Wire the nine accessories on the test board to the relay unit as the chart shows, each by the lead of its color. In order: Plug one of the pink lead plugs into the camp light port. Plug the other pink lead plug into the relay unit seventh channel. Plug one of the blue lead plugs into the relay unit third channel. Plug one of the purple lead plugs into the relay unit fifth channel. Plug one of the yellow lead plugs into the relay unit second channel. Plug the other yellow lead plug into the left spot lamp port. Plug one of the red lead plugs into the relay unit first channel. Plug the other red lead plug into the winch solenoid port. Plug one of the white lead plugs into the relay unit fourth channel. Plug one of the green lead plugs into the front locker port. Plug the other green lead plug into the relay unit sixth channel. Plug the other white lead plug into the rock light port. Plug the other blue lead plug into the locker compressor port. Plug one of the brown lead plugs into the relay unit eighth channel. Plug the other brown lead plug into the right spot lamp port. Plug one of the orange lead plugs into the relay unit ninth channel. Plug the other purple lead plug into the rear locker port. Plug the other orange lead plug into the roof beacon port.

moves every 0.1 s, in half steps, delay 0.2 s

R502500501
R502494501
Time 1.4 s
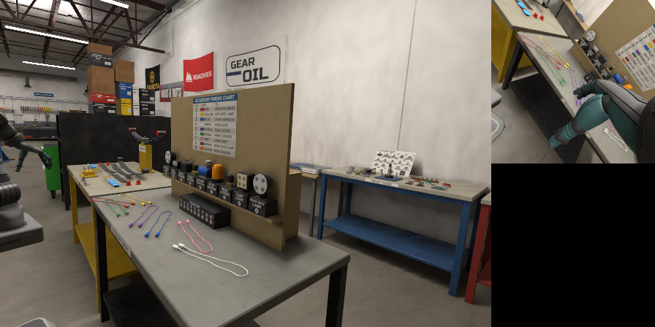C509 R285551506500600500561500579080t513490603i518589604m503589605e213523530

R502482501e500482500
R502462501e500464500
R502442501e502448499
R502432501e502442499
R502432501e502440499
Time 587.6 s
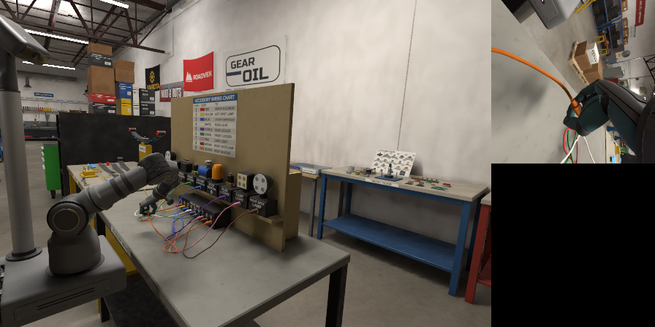C509 R389608533486591538407501464000t515533591i517541591m505538552e428538453

R491558496500492500500
R497556497
R499552498
R501538498t501507496i501496496m500500502
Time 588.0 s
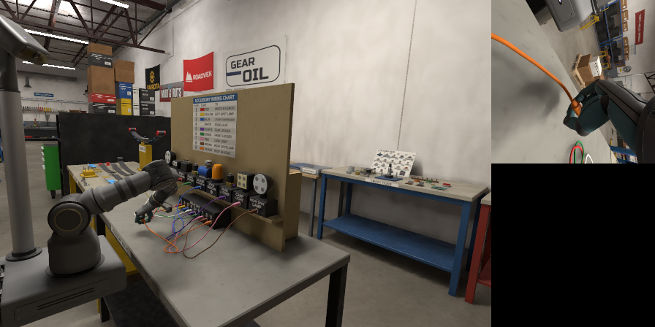C509 R384619532480591536412500452000t515533591i517541591m505538552e428545459

R500522500t500496499i499508499m500499504
Rt499489500i498516500m500498507
Rt499487501i498516500m500499507
Rt499489502i498514500m500499507
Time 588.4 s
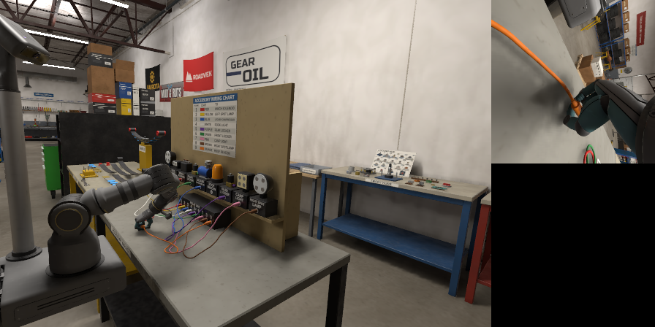C509 R384624532480591536412500452000t515533590i516542591m505538552e429548460

Rt500495501m500500506
Rt500497500i499502501m500500503
Ri500498500
Rt500498499
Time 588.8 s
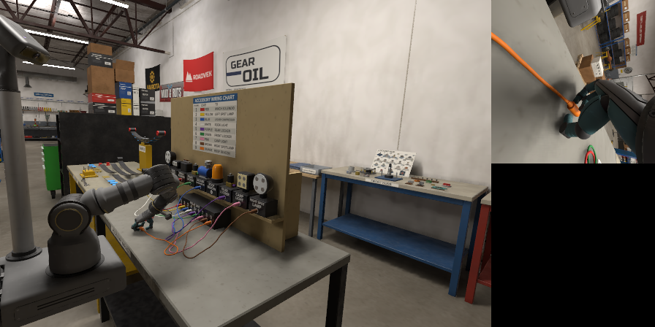C509 R384625531481591536412500452014t514521591i514560591m505536561e429548460

Rt500503499i500498499
Rt500501500i500499500
hold
hold
R499498498500486500500
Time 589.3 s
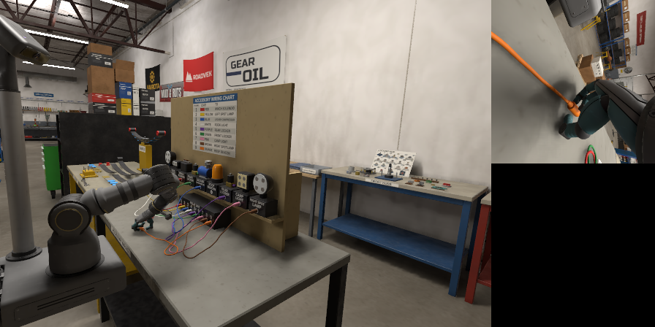C509 R384625532481591536412500452014t514521590i514558591m505537562e429548460

R498498499500472500500
R496498499500460500500
R494498502500456500500
R496500501500466500500
hold
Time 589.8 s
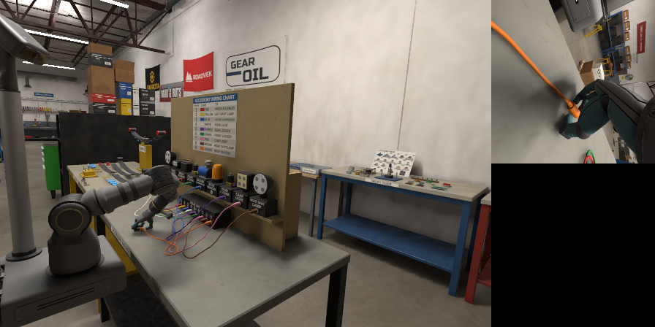C509 R384625531477591534418500443014t514521591i514558591m505537562e428549463

hold
Rt500502500i500497500
Rt501504500i501495500
hold
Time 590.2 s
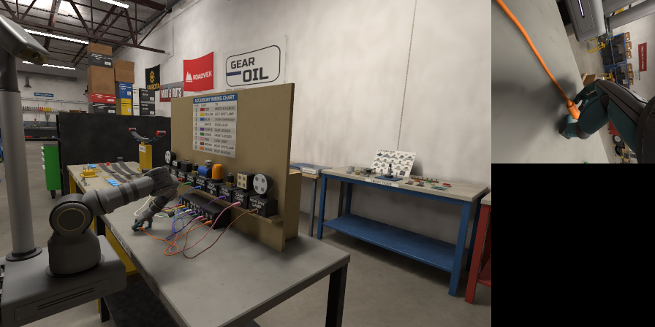C509 R383625531472591530427500432014t514521591i514558591m505537562e426551466

Rt501503500i501495500
Rt500502500i500495500
Rt500502500
Rt500502500i500495500
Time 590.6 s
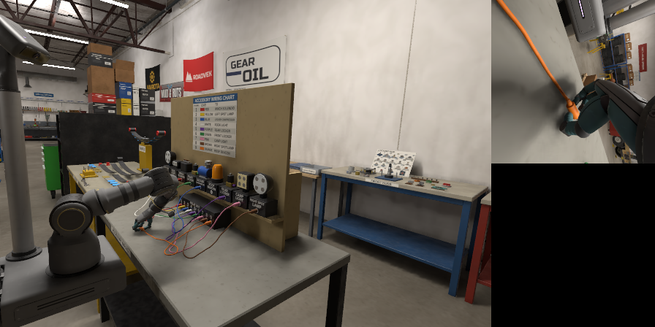C509 R383625531472591530427500432008t515524591i515553591m505537562e426551466

Rt500500499i500499499
Rt500504497i501495497m500500498
Rt501508495i502492495m500500497
Rt500506497i501494497
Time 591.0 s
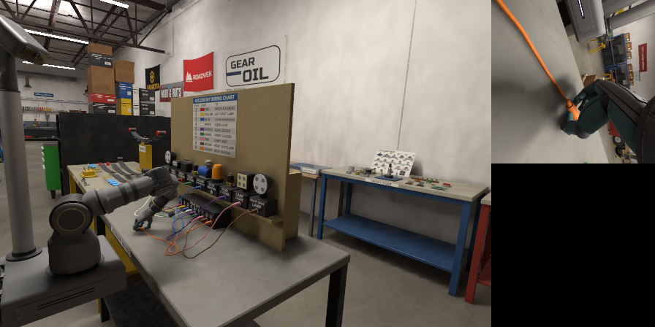C509 R383625531472591530427500432005t515525591i515550592m505537562e426551466

R502494499t500504499i500496499m500500497
R502476499i500496499
R504454499500504500500m500500497
R512436499500516500500
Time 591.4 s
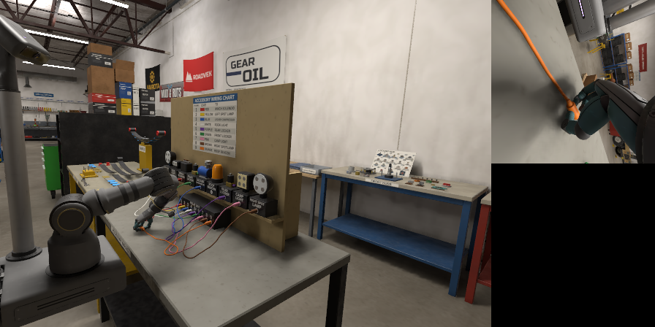C509 R383625531472591530427500432004t514527589i515549591m505537559e426551466

R522424498500528500500
R533418499500544500500m500500498
R544412501500556500500
R551410503501562502500
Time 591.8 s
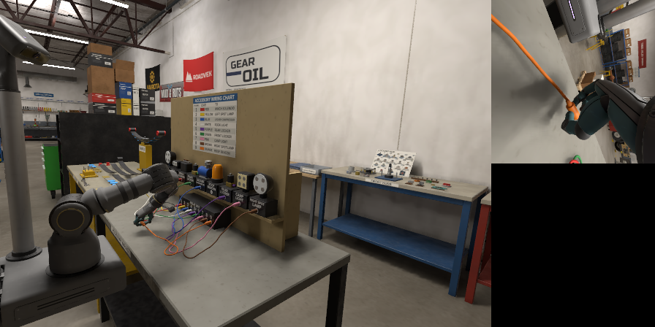C509 R384617532474591531423500436004t514526590i515549591m505537556e426547463

R557412505501566502500m500501498
R564418506501568502500
R567422509501568502500
R572428512501568502500
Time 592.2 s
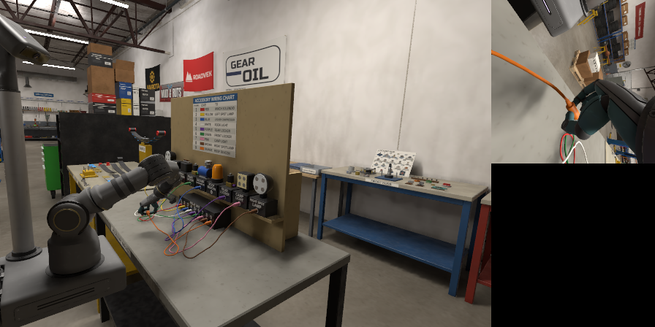C509 R391604532484591538408500461004t514526590i515549591m505537554e427537453

R576432515501568504500
R579436516501568504500
R581438516501568504500
R581442518501568504500
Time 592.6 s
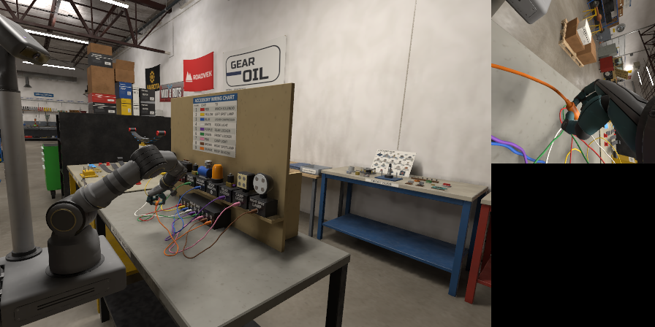C509 R402593534498591541400500495004t514526590i515549591m505538553e426530444

R584448521501568504500
R590458528502568506500
R596472534502568508500
R603488543503566510500t501503499i501495497
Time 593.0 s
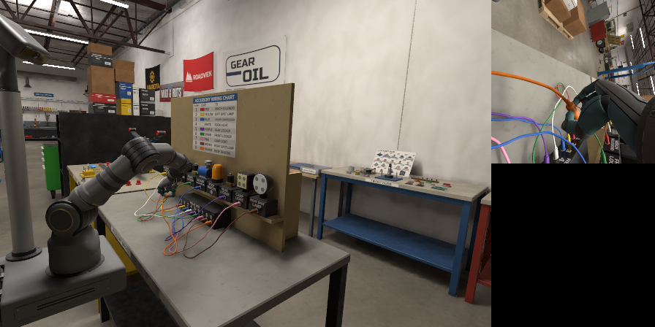C509 R414585537510591540405498530004t514526590i515549591m505538553e422524438

R604502547503564510500
R595510545503556510500t501505499i501494497
R579512539504546507500t501506498i501493497
R553510527503530505500t501508497i501493496
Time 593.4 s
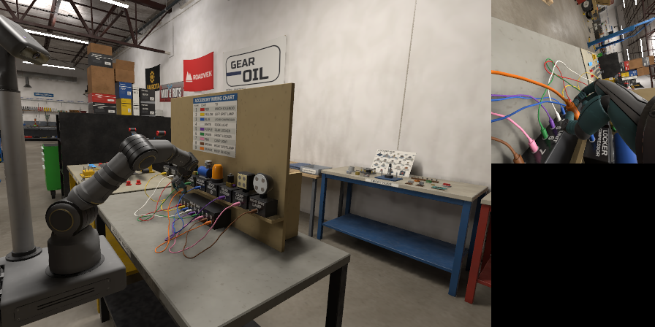C509 R428582543519592535420493560004t515526590i515549591m505538553e421523440

R531506515502518501500t502509496i502492495
Rt501508497i501493496
R504500501t501504499i501496498m500500499
hold
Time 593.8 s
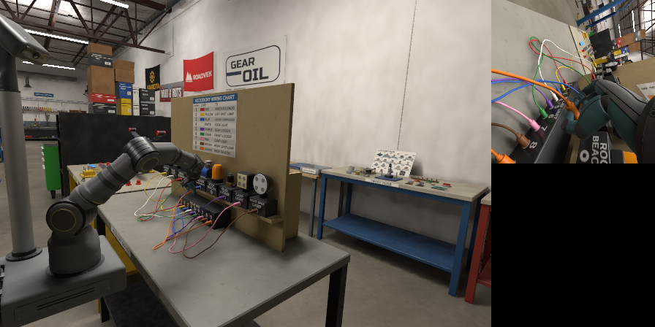C509 R438583548522592532434490575004t515526590i515549591m505538553e422525443

hold
hold
hold
hold
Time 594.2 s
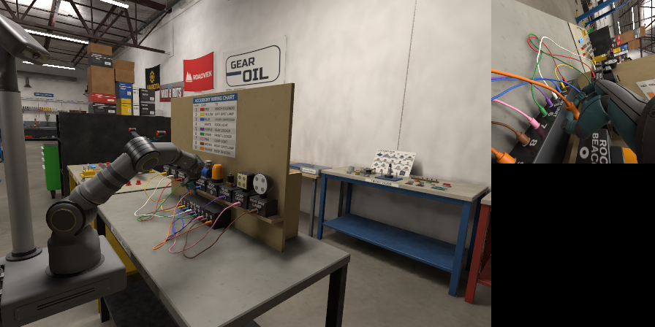C509 R439583548523592532435490576004t515526590i516549591m505538552e421525443

hold
R523504502496500507500
R547508504491500513500
R565512512488498516500
R572510520489498513500
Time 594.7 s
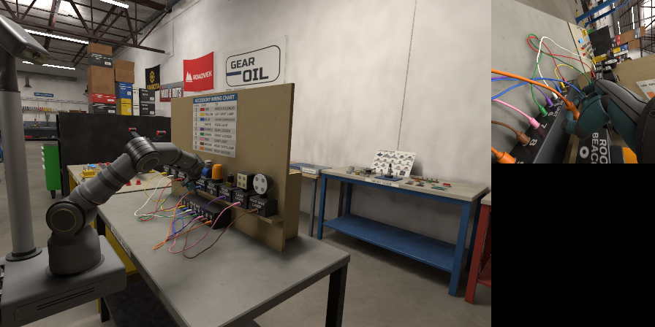C509 R440584548522592531435490576004t515526590i516549591m505538552e422525444

R563508525492500508500t501506497i501494497
R548504526495500503500t501507497
R537502523t501508496i501492496
R528500519t501509496i501491495
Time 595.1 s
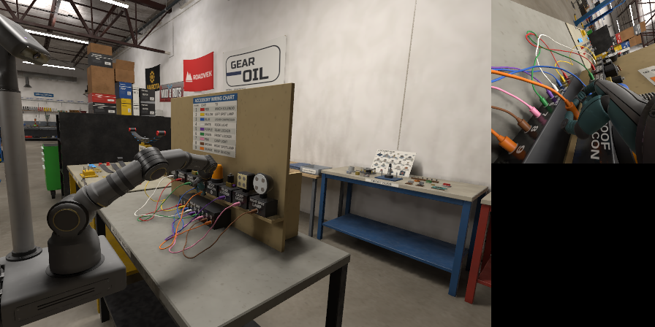C509 R449585551515595526435490576004t515526590i516549591m505538552e425533451

R523500515t501510496
R518500512t501509497i502492496
R515500510t501505499i501495498
R513500509t501503499i501496498
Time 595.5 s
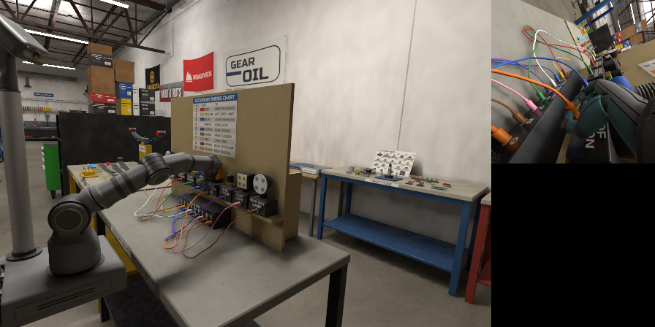C509 R454585554515596525435490576004t515527590i515548591m505538552e426538457

hold
Rt500504498
R502498501t500506498i500495498
R502498501
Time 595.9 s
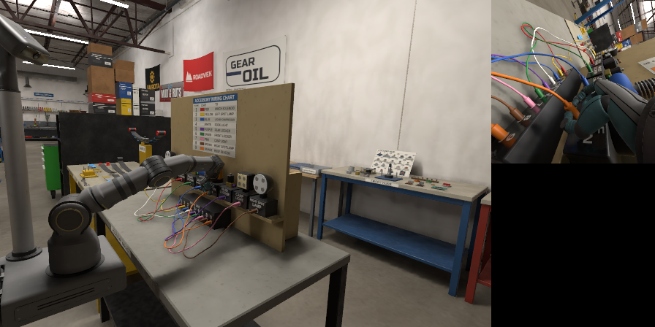C509 R455586556515596525436490576003t516526590i516548590m505538552e426541459

Rt500507498
Rt500508497i501493497
Rt500509496i501492496
Rt500512494i502489494m500500501
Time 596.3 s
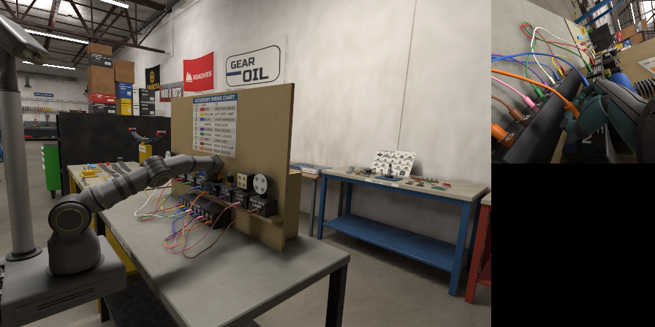C509 R455586556515596525436490576004t516526591i515548591m505538552e426541460

R504498501t501518491i503484490
R507498502t501518490i503484489
R507500504t502519490i502483489
R512500507
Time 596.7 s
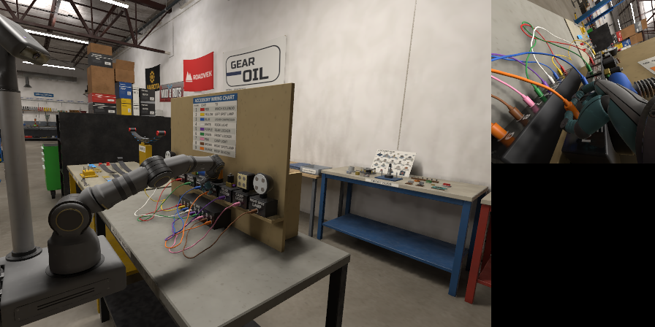C509 R456585556515596525436490576003t516527590i517548591m505538553e426541460

R514500507
R517498508
R519498507
R519500507
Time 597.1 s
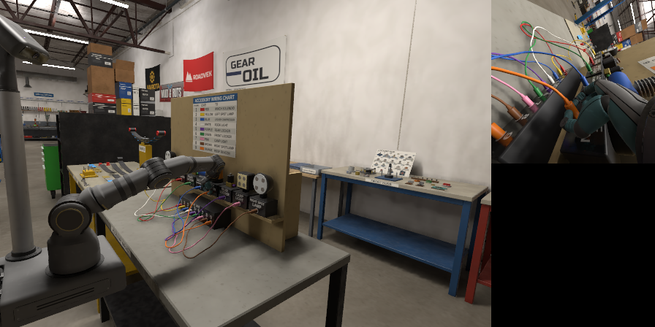C509 R456586557515596525435490576003t517527590i515548592m505538553e426543462

R518500506
hold
hold
hold
